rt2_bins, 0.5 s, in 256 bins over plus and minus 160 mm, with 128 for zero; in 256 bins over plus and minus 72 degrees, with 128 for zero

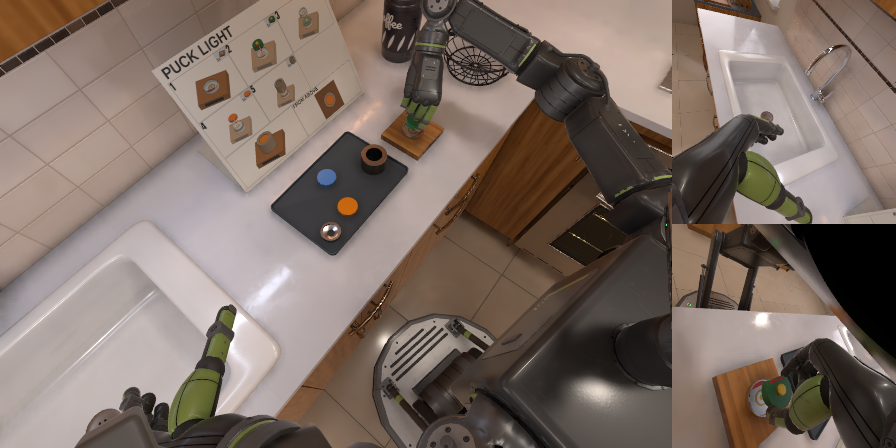R 533 -209 70, 10 13 -99, -75 66 1, 27, tips 15 17 124, 15 74 125, 6 45 63, -10 43 55, -22 42 51. L 305 375 350, 80 -19 -57, 0 -95 32, 96, tips 15 12 123, 21 -106 124, 4 -106 125, -13 -107 122, -28 -104 102. Base. Camera 183 267 684, 38 -24 -90, -62 -78 -5

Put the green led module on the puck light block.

0 130 125 116 128 128 133 223 128 128 128 128 128 128 128 128 128 128 128 128 128 128 128 128 128 128 128 128 128 0 128 128 128 128 128 128 128 128 128 128 128 128 128 128 128 128 128 128
